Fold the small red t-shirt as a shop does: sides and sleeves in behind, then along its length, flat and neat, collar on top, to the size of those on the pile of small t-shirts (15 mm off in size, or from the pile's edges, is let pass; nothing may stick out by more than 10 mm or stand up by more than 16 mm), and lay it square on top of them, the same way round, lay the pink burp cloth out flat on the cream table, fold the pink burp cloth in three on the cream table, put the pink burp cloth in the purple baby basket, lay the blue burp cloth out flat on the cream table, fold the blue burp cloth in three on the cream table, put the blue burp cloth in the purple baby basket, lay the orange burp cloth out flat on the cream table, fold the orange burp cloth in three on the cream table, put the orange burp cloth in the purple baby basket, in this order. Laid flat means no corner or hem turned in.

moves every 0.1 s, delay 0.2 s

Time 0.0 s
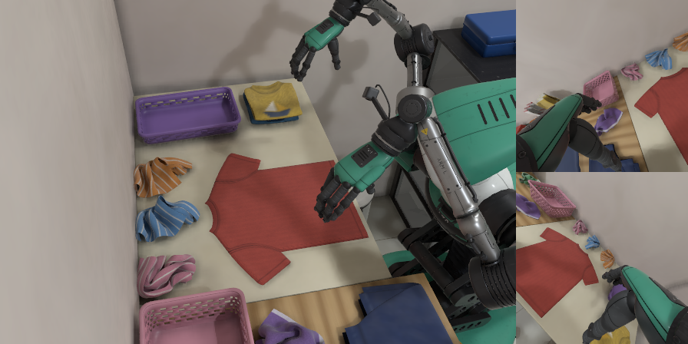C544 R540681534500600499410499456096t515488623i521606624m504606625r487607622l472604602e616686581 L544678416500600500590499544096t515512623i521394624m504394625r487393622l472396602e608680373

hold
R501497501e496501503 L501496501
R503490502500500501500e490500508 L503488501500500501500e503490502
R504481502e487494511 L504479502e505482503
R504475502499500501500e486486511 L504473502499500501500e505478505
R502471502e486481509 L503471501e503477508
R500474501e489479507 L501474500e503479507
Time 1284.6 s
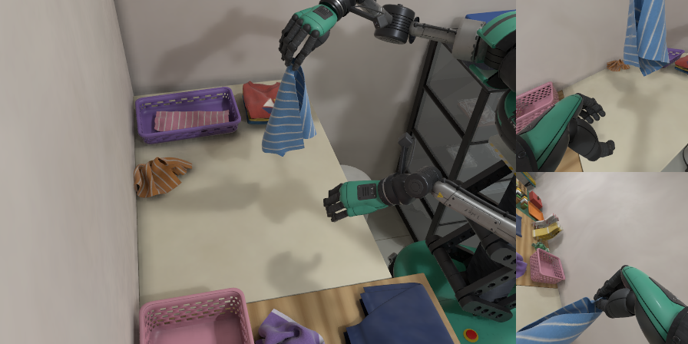C544 R522644483446579471464448423000t512541624i521549625m502549626r488547621l472549609e596667572 L553711442494591541600506501048t515485624i521422625m504422625r487421622l472420610e646670368

R500499497502506499500 L501496501513491500500t500499500i500501500l500501500e509502495
R500499498502506499500 L501496501513490499500t500496500i500502500m500501500
R500499498502506499500 L501495501513490499500t500501500i501500500
R501499498502507499500 L502496501513490500500
R501499498502507499500 L502496501513490502500r500501500
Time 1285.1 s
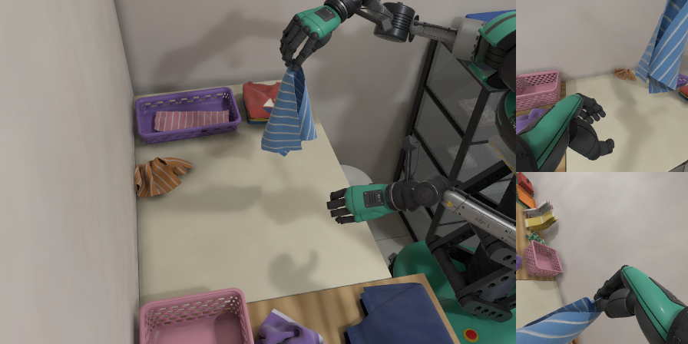C544 R522644482445581480455451425000t513542624i521549625m502549626r488547621l472549609e595664570 L553708443485579560598503520043t515482624i521424625m504423625r487422622l472420610e650671366

R500499498503506499500 L502496502512489504500
R500499497503506499500 L501496503511489506500t500499500i499500500l500501500
R500499497502507499500 L501497505510489507500t500499500i499501500m500501500
R500500498502507499500 L501497507510489508500i499500500m501500500r500501500
R500499498502506499500t505524490 L500497508510489508500i500501500m500501500
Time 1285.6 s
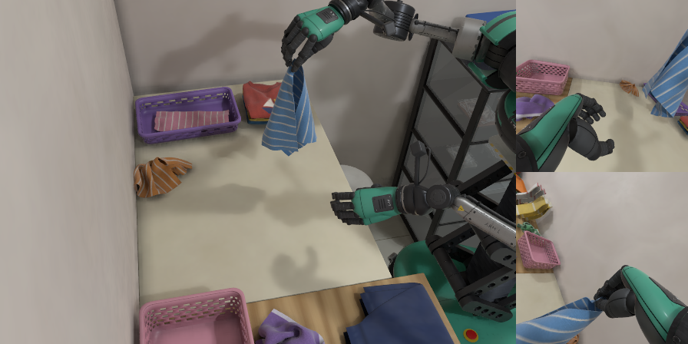C544 R522644481445583490445455429000t513542624i521549625m502549626r488547621l472549609e594661567 L553706445468563571592503539044t515483624i521423625m504423625r487423622l472421610e655676364

R501498498502506499500 L500497508510489507500m500500501
R501499498503506499500 L499497508509489507500m500501500
R500499498503506499500i498486494 L499497509509489507500e496520509
R500499497502506500500 L499497509509489507500
R500499498502506499500 L499497510509490507500l500501500
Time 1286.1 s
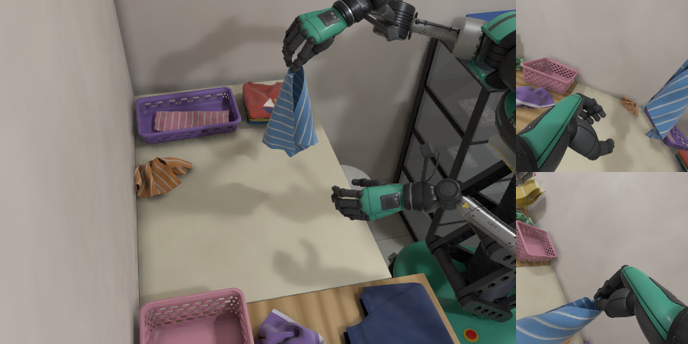C544 R522643480446584500436459434000t513542624i521550626m502549626r488547621l472549609e592658563 L552704449446545571581507558043t515482624i521424625m504424625r487424622l472421610e656687367

R500500498502505499500 L498498510508491506500
R500499498502505499500 L498498510508491506500
R500500498502505499500 L498497510508491506500
R501499498502505499500 L498498510508491506500r500501500
R500499499501505500500 L498498510507492506500t500495500i500502500m500501500e497528523
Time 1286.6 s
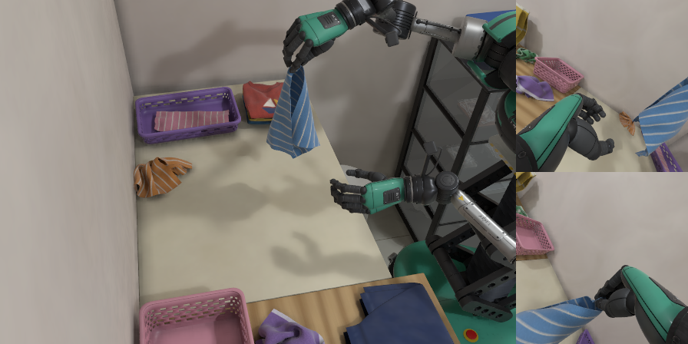C544 R522643480448585508429462440000t512542624i520550626m502549626r488547621l472549609e591656559 L550702454429527565569506572043t515482624i521424625m504425625r487424622l472422610e653699373

R500499499501504500500 L498498510507492505500t500499500i500501500e501531526
R500500498502504499500 L498499509506492505500t500496500i500502500e502531529
R501499498502504499500 L498498509506492505500t500501500i500501500l500501500e503528530
R500500498502504499500 L498499509506493505500i500500501e503527531
R500499498501504500500 L497498509506493505500i500499500e503523530
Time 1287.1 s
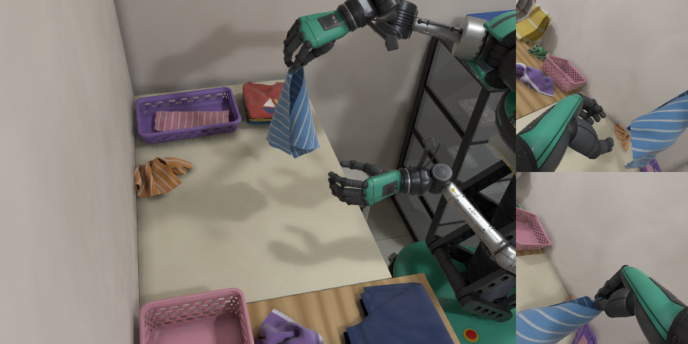C544 R522643479450585515424465445000t513542624i520551626m502549626r488547621l472549609e591653555 L549700458418512556557503582038t515479624i521426625m504425625r487425622l472422610e652713386

Le502515520
L500499502502498501500
hold
hold
hold
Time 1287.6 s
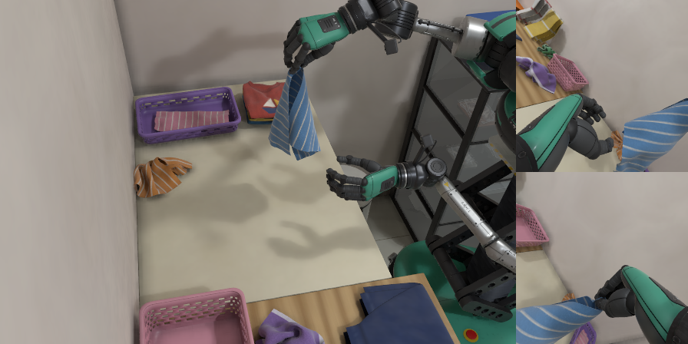C544 R522643478451585518422466448000t513542624i520551626m502549626r488547621l472549609e590652553 L548700461413504550550500587040t515480624i521425625m504425625r487425622l472423610e653722397

hold
hold
hold
R501500501
hold
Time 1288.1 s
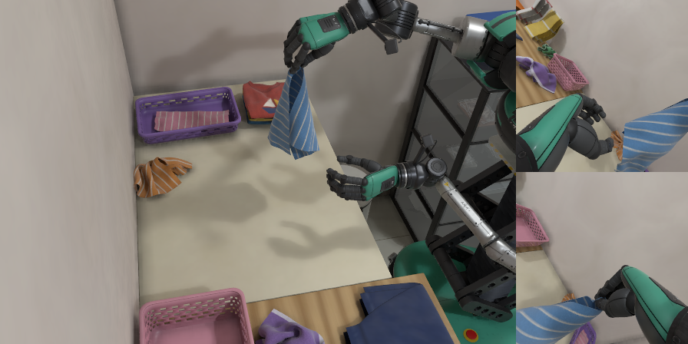C544 R522643478451585518422466448000t513542624i520551626m502549626r488547621l472549609e590652553 L548700461413503550550500587040t515480624i521425625m504425625r487425622l472423610e653723397

R501500500
hold
hold
hold
hold
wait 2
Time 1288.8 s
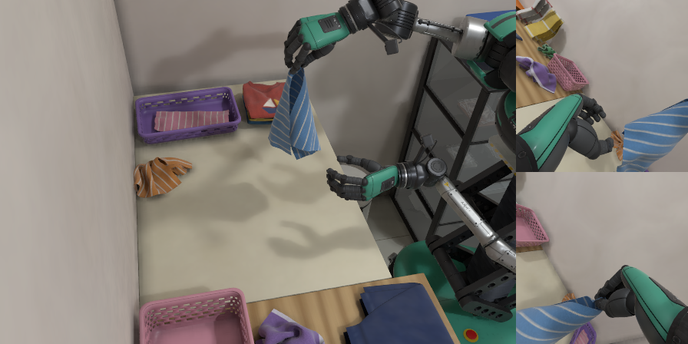C544 R522643479451585518422466448000t513542624i520551626m502549626r488547621l472549609e590653553 L548700461414503550550500587040t515480624i521425625m504425625r487425622l472423610e653723397

hold
hold
hold
hold
hold
hold
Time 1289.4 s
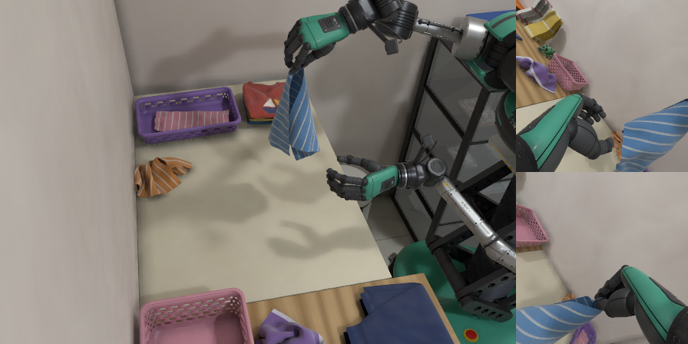C544 R522643479451585518422466448000t513542624i520551626m502549626r488547621l472549609e590653553 L548700461414503550550500587040t515480624i521425625m504425625r487425622l472423610e653723397

hold
hold
hold
hold
hold
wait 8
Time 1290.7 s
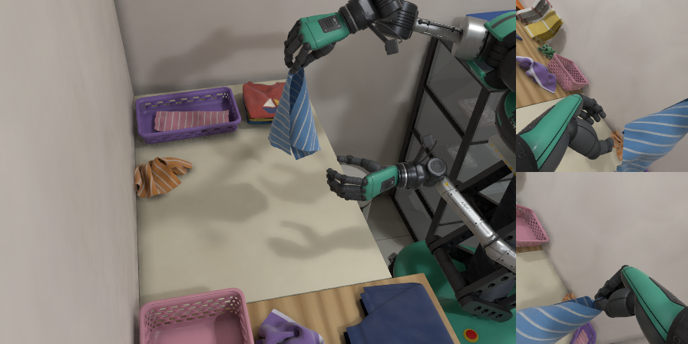C544 R522643479451585518422466448000t513542624i520551626m502549626r488547621l472549609e590653553 L548700461414503550550500587040t515480624i521425625m504425625r487425622l472423610e653723397

hold
L493501500501504501500i500501500m500501500r500501500e503501500
L487502500502508503500i500499500m499500500r500502500l500501500e506503501
L483502500503511503500t500495500i500502500m500501500e506504502
L482502500503512503500t500499500m500501500e504504504
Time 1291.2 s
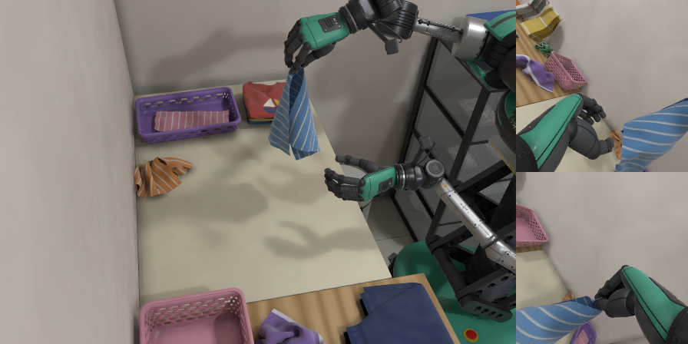C544 R522643479451585518422466448000t513542624i520551626m502549626r488547621l472549609e590653553 L546700461415502553553499585040t515480624i521426625m504426625r487425622l472423610e653723397

L481502502503512504500t500497500l500501500e501503505
L480501503503512505500t500501500i500501500m500502500r500501500e498503508
L479500504502510504500t500496500i500501500m500501500l500501500e494503512
L478500506502507502500t499500500m500501500r500501500l501502500e490503517
L478498509501504501500e487503521
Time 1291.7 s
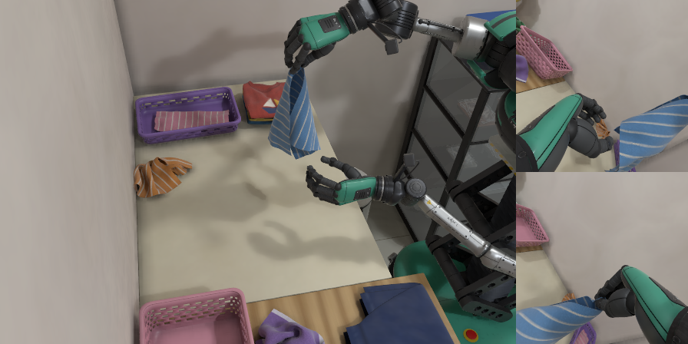C544 R522643479451585518422466448000t513542624i520551626m502549626r488547621l472549609e590652553 L536701462429493570570500571035t515478624i521428625m504428625r487427622l472425609e654724400

L480497512t500501500r500501500e486502524
L482497513i500501500m500501500e486499521
L484497513i500499500m500499500r500501500e486497518
L486498513t500495499i500502500m500501500e487497515
L488498513t500499500i500501500l500501500e489497514
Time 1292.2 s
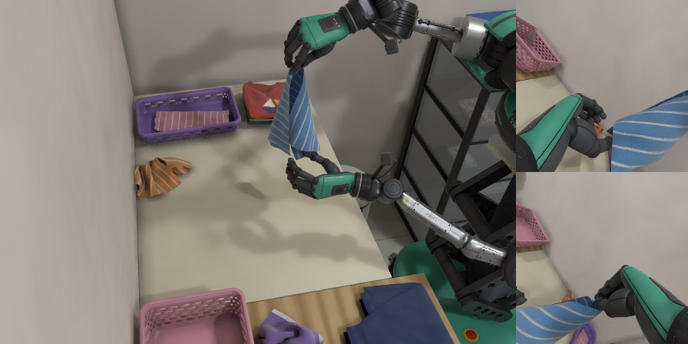C544 R522643479451585518422466448000t513542624i520551626m502549626r488547621l472549609e590652553 L525700468433491574574500567034t515477624i521429625m504428625r487428622l473426610e648725410

L490498513t500497500i500502500r500505500l500505500e490496514
L492498512t500502500r500501500l500501500e492496512
L495499508e495498507
Lt500502500
hold
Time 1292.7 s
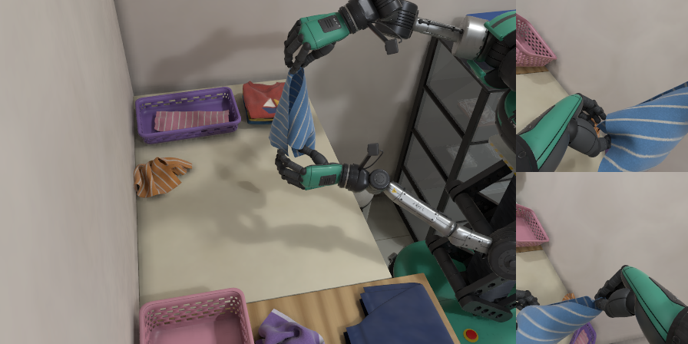C544 R522643479451585518422466448000t513542624i520551626m502549626r488547621l472549609e591652553 L519699475433491573574500568031t515475624i521430625m504429625r487431622l473429610e642723418

hold
hold
hold
hold
hold
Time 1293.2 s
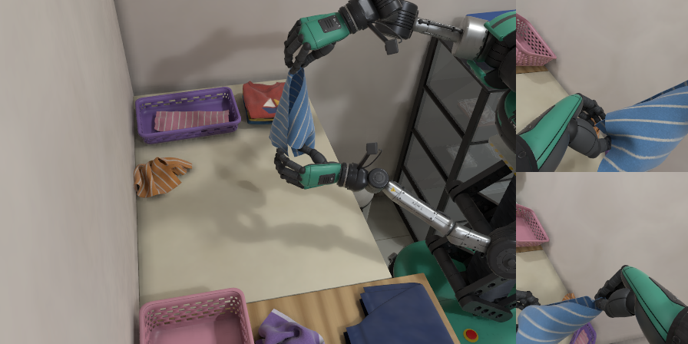C544 R522643479451585518422466448000t513542624i520551626m502549626r488547621l472549609e590653553 L519699475433492573574500568032t515477624i521430625m504429625r487430622l473428610e641723418

hold
hold
hold
hold
L500502500501500501500
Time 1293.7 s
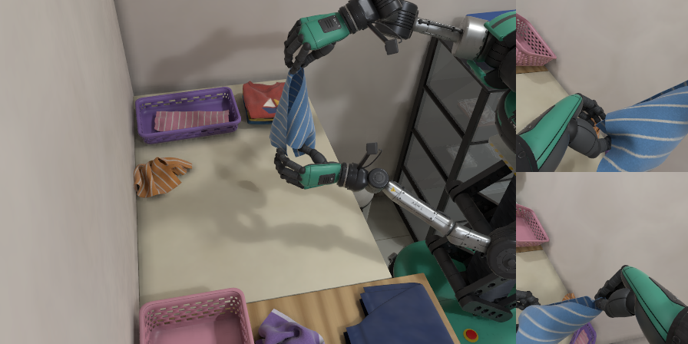C544 R522643479451585518422466448000t513542624i520551626m502549626r488547621l472549609e590653553 L519699475433492573574500568032t515477624i521430625m504429625r487430622l473428610e641723418

L500504500503500502500
L500506500504500503500
L501507500503500503500
L501507500503499503500e509507520
L500507499504499503500e509506522
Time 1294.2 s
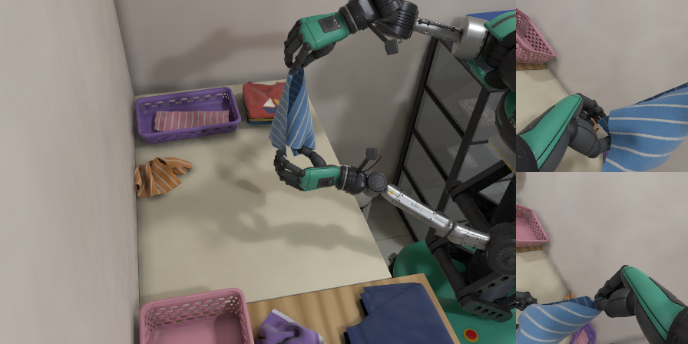C544 R522643479451585518422466448000t513542624i520551626m502549626r488547621l472549609e590653553 L519701475433487573574500567032t515477624i521430625m504429625r487430622l473428610e643725422

L500507500504500503500e508505523
L500507500503500503500e507504521
L500504500e505503514
Le502501506
hold
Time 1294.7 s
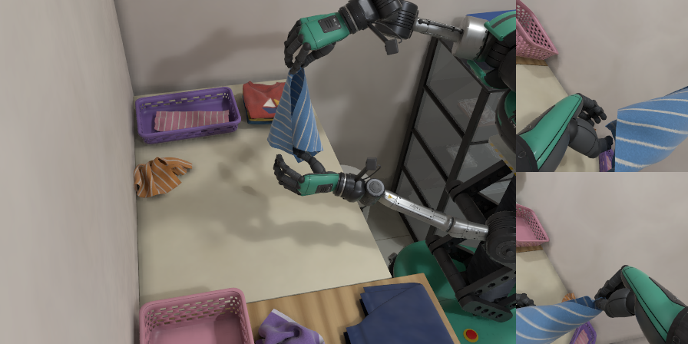C544 R522643479451585518422466448000t513542624i520551626m502549626r488547621l472549609e590652553 L519705475434479572574500568032t515477624i521430625m504429625r487430622l473428610e648728433

hold
L501498500t500496500i500502500m500501500
L501496500501500500500t500499500i500501500r500501500l500501500
L500494500501500501500t500497500i500501500
L500494500502500502500t500501500m500502500
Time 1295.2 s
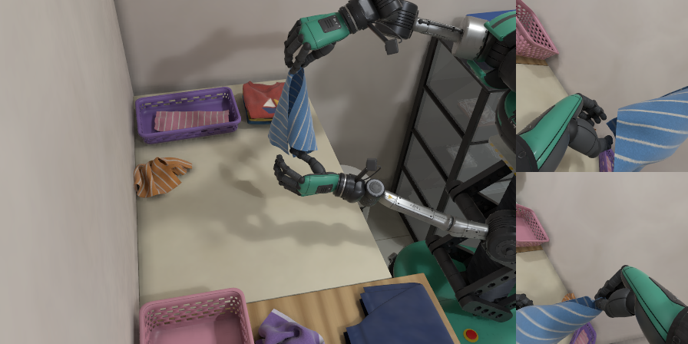C544 R522643479451585518422466448000t513542624i520551626m502549626r488547621l472549609e590652553 L519704475434479572573500568030t515475624i521431625m504430625r487430622l473428610e648729434

L501494500t500497500i500501500m500501500e501500506
L501494500502500501500t500500501m500501500r500501500l500501500e500500501
L501494499502500502500t500497500i500501500e500500504
L501495500t500494499i500503500m500502500r500501500l500501500e502500509
L500495500501500501500t500500499i500501500m500501500e502499509
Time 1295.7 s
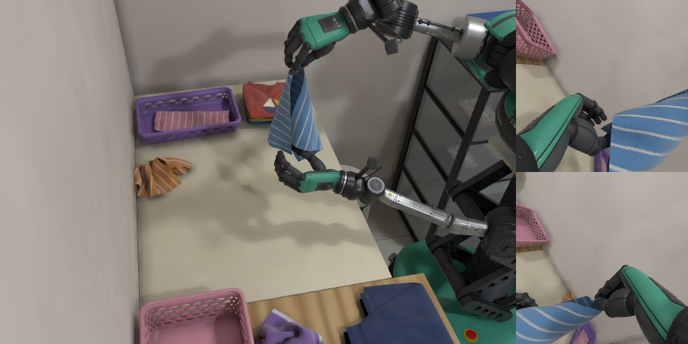C544 R522643479451585518422466448000t513542624i520551626m502549626r488547621l472549609e590652553 L519701475434475571573500568027t515473625i521432625m504431625r487431622l473429610e648728436

L501495500501500501500t500502500e501499509
L501498500i500499500e501500505
Le500500502
Le500500501
Le500500501
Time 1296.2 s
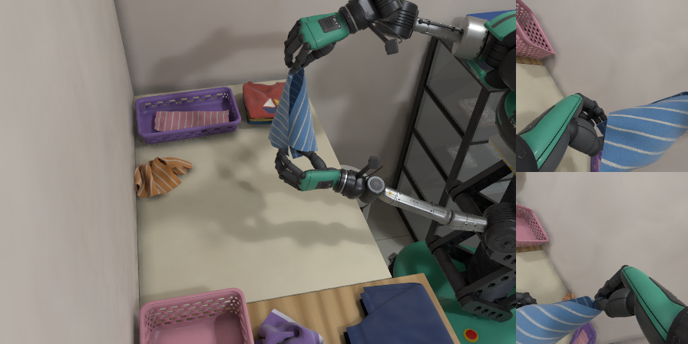C544 R522643479451585518422466448000t513542624i520551626m502549626r488547621l472549609e590652553 L520700475435473571573500568025t515473624i521433625m504432625r487432622l473430610e649728440

Le500500500
Le500500500
Le500500500
Le500500500
Le500500500
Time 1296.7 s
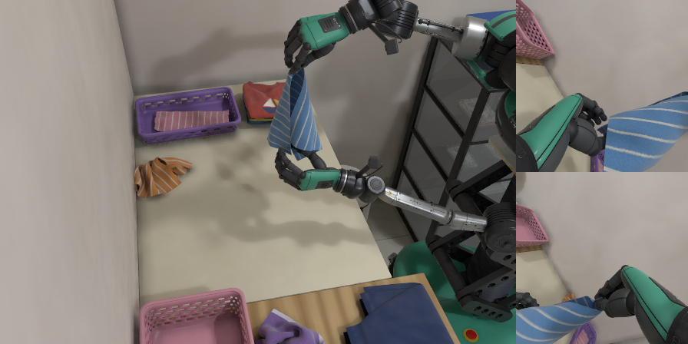C544 R522643479451585518422466448000t513542624i520551626m502549626r488547621l472549609e590652553 L520699475435473571573500568025t515473624i521433625m504432625r487432622l473430610e649728440

hold
hold
hold
hold
hold
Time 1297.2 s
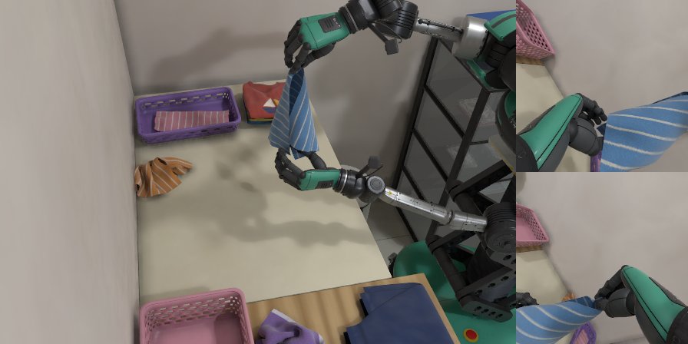C544 R522643479451585518422466448000t513542624i520551626m502549626r488547621l472549609e590652553 L520699475435473571573500568025t515473624i521433625m504432625r487432622l473430610e649728440

hold
hold
hold
hold
hold
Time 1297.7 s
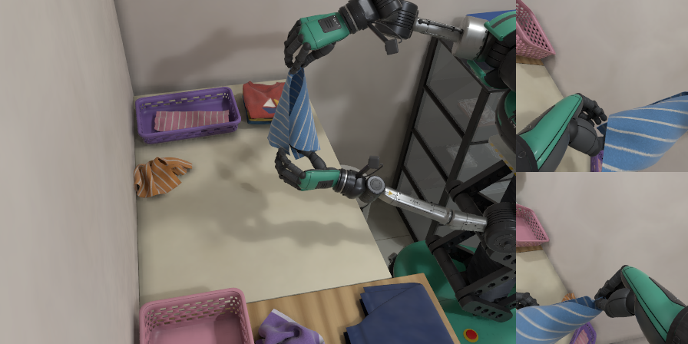C544 R522643479451585518422466448000t513542624i520551626m502549626r488547621l472549609e590652553 L520699475435473571573500568025t515473624i521433625m504432625r487432622l473430610e649728440

hold
hold
hold
L499500502t500499500r500501500l500502500
L498500503t500495499i500502500m500501500
Lt500499500i500501500r500501500
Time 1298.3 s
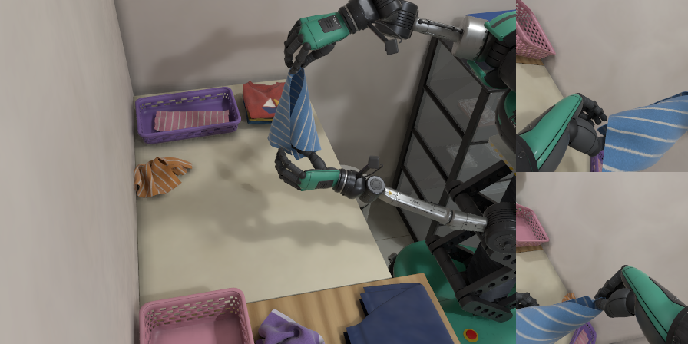C544 R522643479451585518422466448000t513542624i520551626m502549626r488547621l472549609e590652553 L520699475435473571573500568025t515473624i521433625m504432625r487432622l473430610e649728440

Lt500497500i500502500
Lt500502500i500499500
Lt500502500
hold
hold
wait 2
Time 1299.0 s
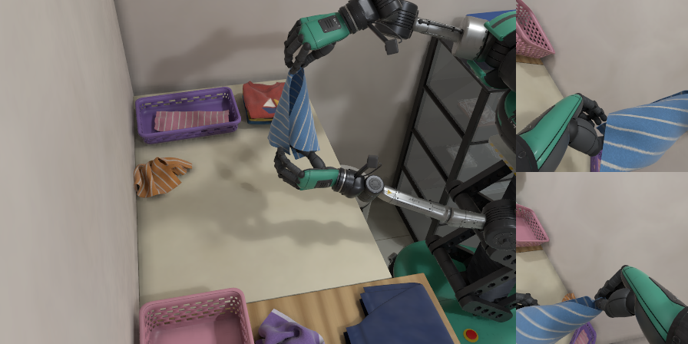C544 R522643479451585518422466448000t513542624i520551626m502549626r488547621l472549609e590652553 L519700475435473571573500568024t515472624i521433625m504433625r487433622l473431610e649728442

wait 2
Li500501500r500502500l500502500
L499500501t500499500
L498500503t501493499i500503499m500501500r500505500l500504500e501497516
Lt500498500i500503500m500503500e501497513
Lt500497500i500504500m500504500r500505500l500504500e501499505
Lt500499501m500504501e500501501
Lt500498500i500504500m500504500e500501500
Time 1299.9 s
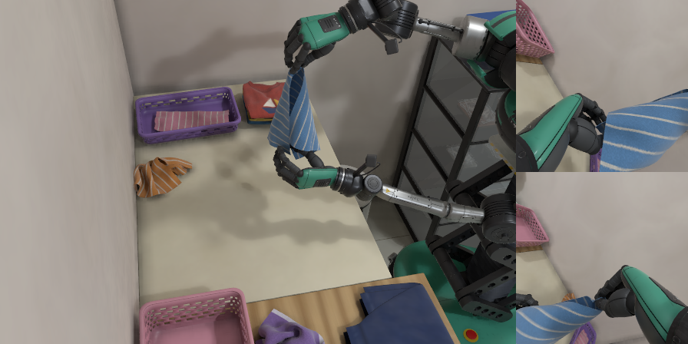C544 R522643479451585518422466448000t513542624i520551626m502549626r488547621l472549609e591652553 L518700476435473571573500568018t515469624i521436625m504435625r487438622l472435610e649727446

Lt500501500i501500500m499500500e500501500
Lt500492498i500504499m500503499e500501500
Lt500498500i500501500m500502500e500501501
Lt500495499i500502500e500501501
Lt500504501i500498501m500500501e500501501
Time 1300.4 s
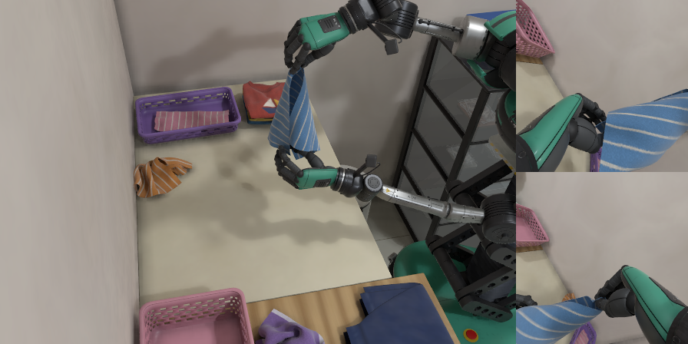C544 R522643479451585518422466448000t513542624i520551626m502549626r488547621l472549609e591652553 L518700476435473571573500568010t515465623i521441625m504440625r487440622l472438610e649727446

Lt500499500i500501500m500501500r500503500l500504500e500501501
Lt500503501i500499500e500501501
Lt500497501i500505500m500506500r500506500l500506500e500501501
Lm500505500r500506500l500506500e500501501
Lt500496500m500505500r500505500e500501501
Lt500494500i500505500m500506500r500506500l500506499e500501501
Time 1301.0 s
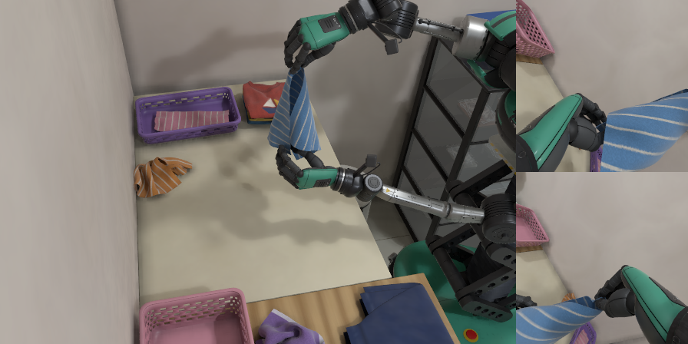C544 R522643479451585518422466448000t513542624i520551626m502549626r488547621l472549609e591652553 L518700476435473571573500568006t515464625i521443625m504444626r487445622l472443610e649727446

Li500505500r500505500l500505499e500501501
Lt500495500i500505500m500506500e500501501
Lt500493499i500507498e500501501
Li500505499m500503499e500501501
Lt501485495i499509497m501505497e500501501
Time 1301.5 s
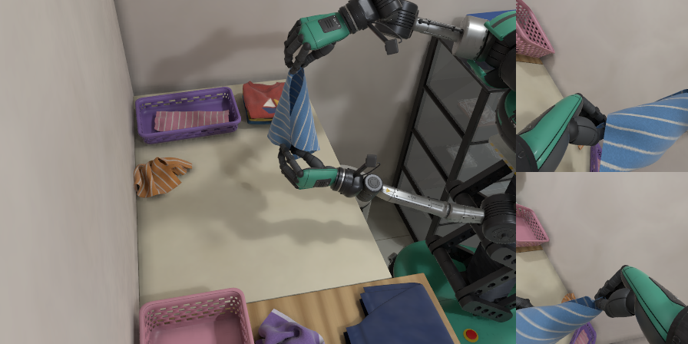C544 R522643479451585518422466448000t513542624i520551626m502549626r488547621l472549609e591652553 L518700476435473571573500568000t515461626i521447626m504450627r487452622l472451609e649727446

Lt502476491i498513495m501508496e500501501
Lt503472488i498516493m501509495e500501501
Le500501501
Le500501501
Lt502475489i494513495
hold
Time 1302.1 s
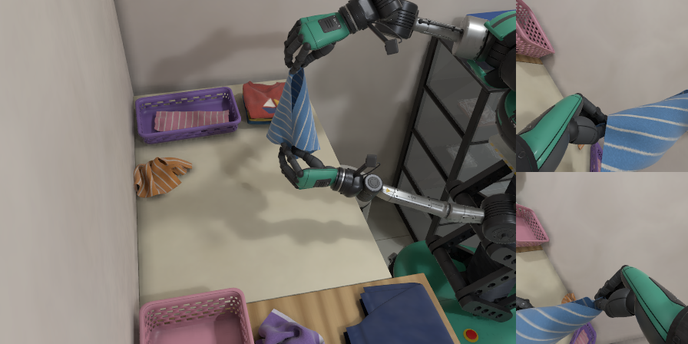C544 R522643479451585518422466448000t513542624i520551626m502549626r488547621l472549609e591652553 L518700476435473571573500568000t516458625i526450626m504451627r487453622l472451609e649727446

Lt502475489m501509495
Li495514494
hold
hold
hold
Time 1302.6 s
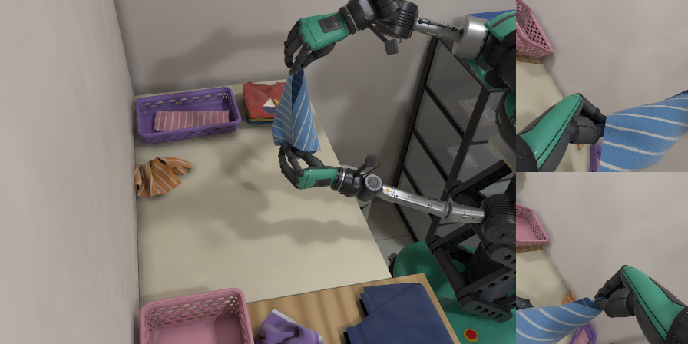C544 R522644479451585518422466448000t513542624i520551626m502549626r488547621l472549609e591652553 L518700476435473571573500568000t514457625i523449626m505451626r487453622l472451609e649727446

hold
hold
hold
hold
hold
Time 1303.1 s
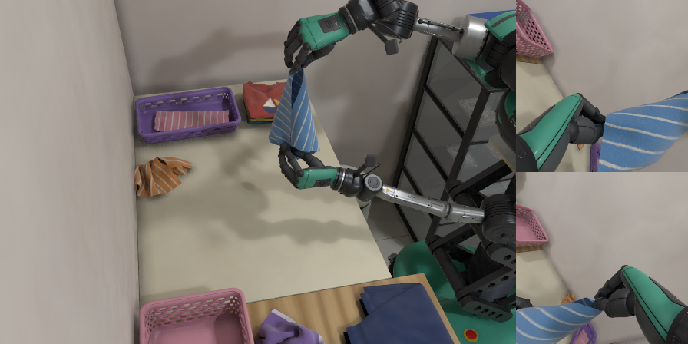C544 R522644479451585518422466448000t513542624i520551626m502549626r488547621l472549609e591652553 L518700476435473571573500568000t513457624i521448626m505451626r487453622l472451609e649727446

hold
hold
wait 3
Li498516493
hold
hold
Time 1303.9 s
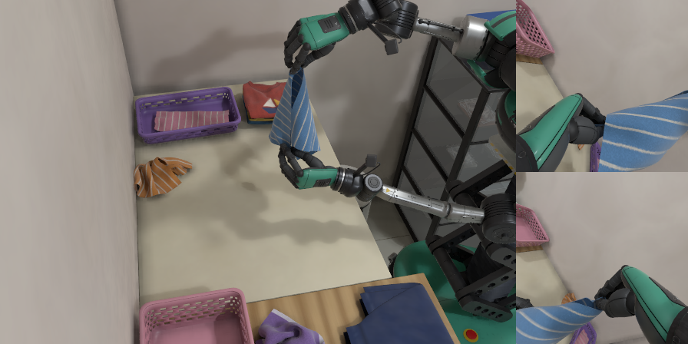C544 R522644479451585518422466448000t513542624i520551626m502549626r488547621l472549609e591652553 L518700476435473571573500568000t513457625i521448626m505451626r487453622l472451609e649727446

hold
hold
hold
hold
hold
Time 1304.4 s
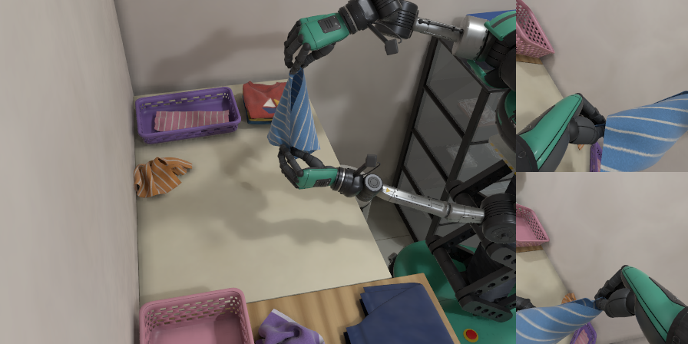C544 R522644479451585518422466448000t513542624i520551626m502549626r488547621l472549609e591652553 L518700476435473571573500568000t510457624i518447626m505450627r487453622l472451609e649727446

hold
hold
hold
hold
L500500500500500500500
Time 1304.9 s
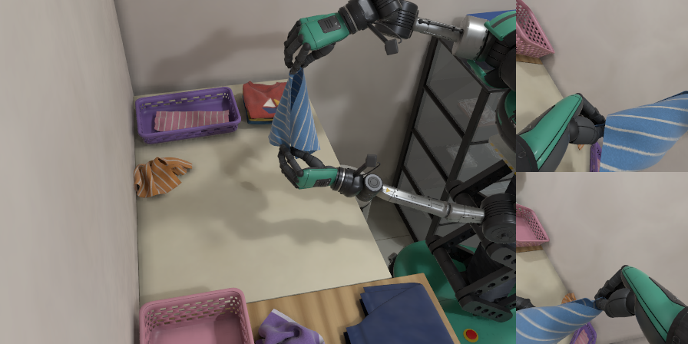C544 R522644479451585518422466448000t513542624i520551626m502549626r488547621l472549609e591652553 L518700476435473571573500568000t510457624i518447626m505450627r487453622l472451609e649727446

hold
hold
hold
hold
hold
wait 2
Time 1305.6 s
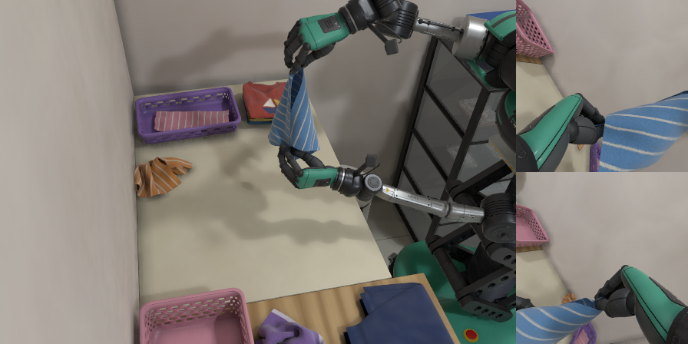C544 R522644479451585518422466448000t513542624i520551626m502549626r488547621l472549609e591652553 L518699476435473571574500568000t510457624i518447626m505450627r487453622l472451609e649727447

hold
R499500502 L499493499499498500500
R498500503499499500500 L499497497497497497500e485500445
R497501504 L499502494495496494500
R496503503499498501500 L499506492494495493500
R497502504 L499500496495496494500
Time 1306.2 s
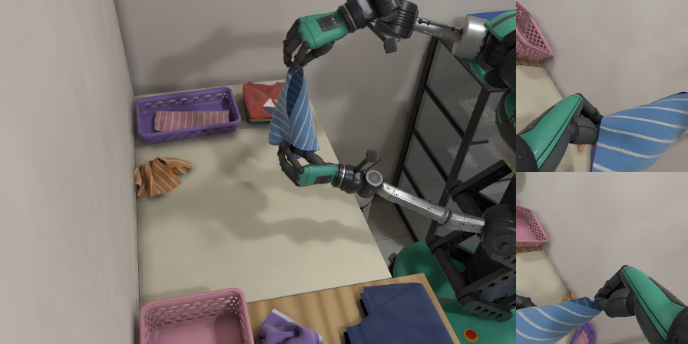C544 R521644480451585517422465448000t513542624i520551626m502549626r488547621l472549609e591653554 L518699475432477569571500570000t510457624i518447626m505450627r487453622l472451609e646727437

R497501506498499501500 L499499497495496494500
R496502506498499501500 L499498495494496494500
R496503505498499501500 L499498494494496494500
R496502505499498501500 L499498494494496494500e492492486
R496502506499498501500 L499498494494497494500
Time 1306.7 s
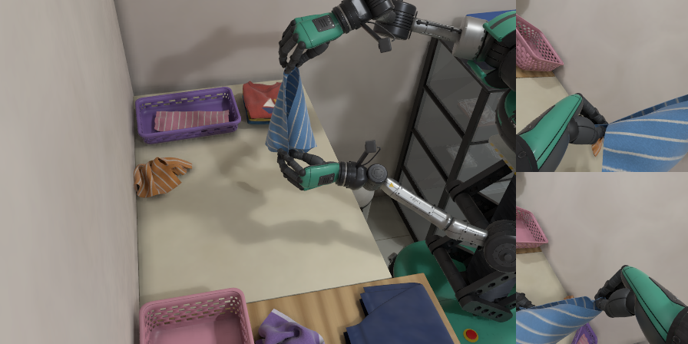C544 R519645482449585513424463447000t513542624i520551626m502549626r488547621l472549609e591655557 L517699472424491565565500576000t510458624i518447626m505450627r487453622l472451609e642724424

R496503506498498501500 L498498494492499494500
R496504506 L498497493491501494500
R495504507498499501500 L498496492490503494500
R494504507498498501500 L497496491490503494500
R494505507498498501500 L497495491489503495500
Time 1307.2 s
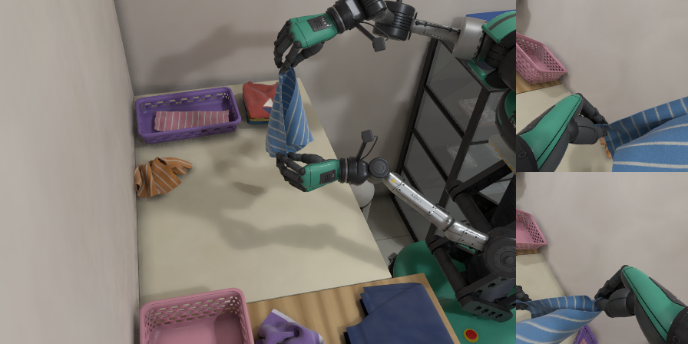C544 R517647484447584509426460445000t513542624i520551626m502549626r488547621l472549609e592658561 L516699469423508563564503577000t510458625i518448626m505450627r487453622l472451609e638720416

R494505508498498501500 L498494491489504494500
R495506508498498501500 L498494491489504494500
R495506508498498501500 L497494490489504495500
R494507509498498501500 L497493490488505496500e491477480
R494508508498498501500 L497493490487506496500
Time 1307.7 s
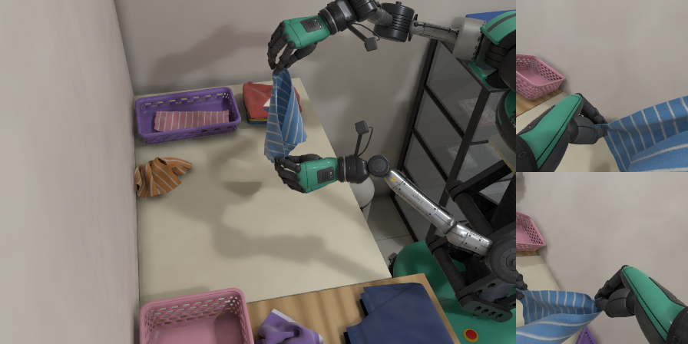C544 R513650488446584504429457444000t513542624i520550626m502549626r488547621l472549609e593661565 L515697464429529564569510572000t511458625i518448626m505450627r487453622l472451609e633711405

R494508508498498501500 L497492490487506496500
R494509508498498501500 L497491491487506497500
R493510509498498501500 L497491491486507497500
R493510508497498501500 L497491491486507497500
R493510508497498502500 L497490491487506499500
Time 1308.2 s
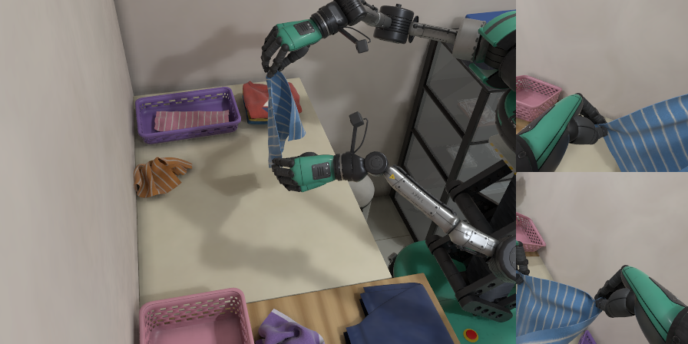C544 R510655492444583499432454443000t513542624i520550626m502549626r488547621l472549609e595665569 L513694459438548563577521560000t511458625i517448626m505450627r487453622l472451609e629699396

R493510508498498502500 L497491491487506501500
R494511507498498501500 L498491492487507502500
R494511507498498501500 L498491492487507502500
R494510507498498501500 L497492493488506502500e498480493
R494510506498498501500 L497491493488506502500e498481494
